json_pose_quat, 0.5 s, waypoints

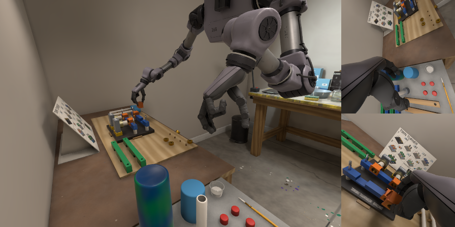R 360 -500 176, 0 0 -100, 100 0 0, 26, tips 15 25 124, 22 66 126, 5 67 125, -12 43 56, -28 40 51. L 449 343 298, 4 38 -93, -52 80 30, 65, tips 15 -7 125, 24 -86 125, 5 -87 125, -11 -40 66, -27 -37 60. Base. Camera 765 593 466, -49 -81 -32, -85 53 -5
{"right": {"position": [0.360, -0.500, 0.176], "rotation": [0.001, 0.706, 0.709, 0.001], "gripper": 0.026, "thumb": [0.015, 0.025, 0.124], "index": [0.022, 0.066, 0.126], "middle": [0.005, 0.067, 0.125], "ring": [-0.012, 0.043, 0.056], "little": [-0.028, 0.040, 0.051]}, "left": {"position": [0.449, 0.343, 0.298], "rotation": [0.072, -0.261, 0.946, 0.179], "gripper": 0.065, "thumb": [0.015, -0.007, 0.125], "index": [0.024, -0.086, 0.125], "middle": [0.005, -0.087, 0.125], "ring": [-0.011, -0.040, 0.066], "little": [-0.027, -0.037, 0.060]}, "base": [0.000, 0.000, 0.000]}

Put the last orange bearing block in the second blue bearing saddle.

{"right": {"rotation": [-0.001, 0.706, 0.709, -0.003], "gripper": 0.011, "thumb": [0.019, 0.052, 0.115], "index": [0.021, 0.050, 0.121], "middle": [0.005, 0.055, 0.120], "ring": [-0.012, 0.042, 0.056], "little": [-0.027, 0.040, 0.051]}, "left": {"position": [0.451, 0.343, 0.298], "rotation": [0.071, -0.262, 0.945, 0.183], "thumb": [0.015, -0.007, 0.124], "index": [0.024, -0.086, 0.126], "middle": [0.005, -0.088, 0.125], "ring": [-0.011, -0.040, 0.065], "little": [-0.027, -0.038, 0.060]}, "base": [0.033, 0.113, 0.000]}
